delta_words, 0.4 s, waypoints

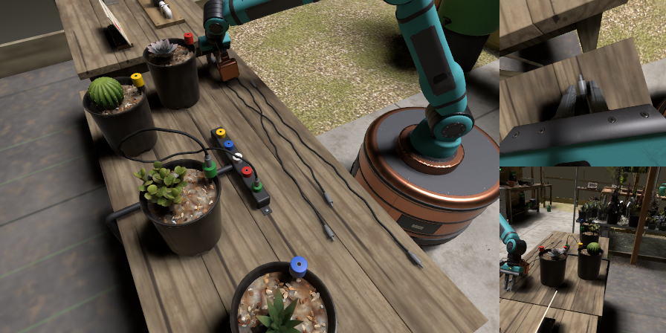R -153 670 1093, -17 91 39, 92 0 40, 27. Camera 685, -1 78 63, 100 1 0

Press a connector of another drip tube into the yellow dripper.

R up 11 near 2 tipnear 1 close 27
